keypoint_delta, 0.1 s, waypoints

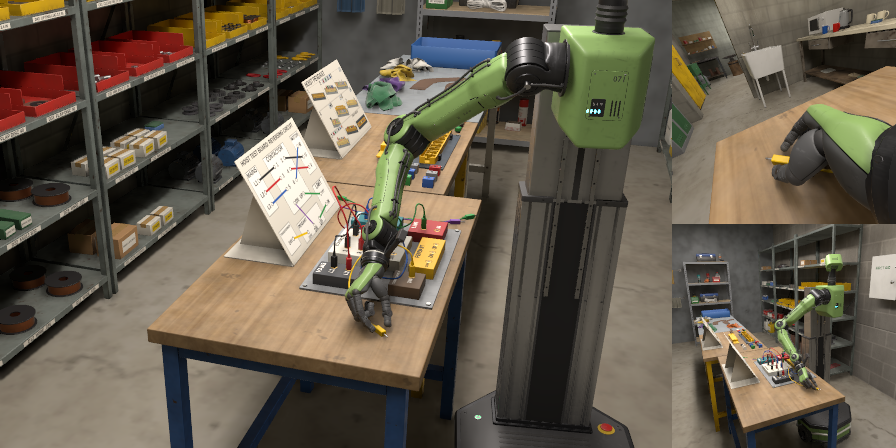R 103 855 1445, 38 70 -60, -85 1 -53, 13, tips 15 27 124, 15 67 125, 6 43 74, -10 40 66. Base. Camera 1676, 0 40 92, 100 -1 0

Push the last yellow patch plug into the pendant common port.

R499505501494498495502498501t500499500i500500500m500500500r500500500 B500500500
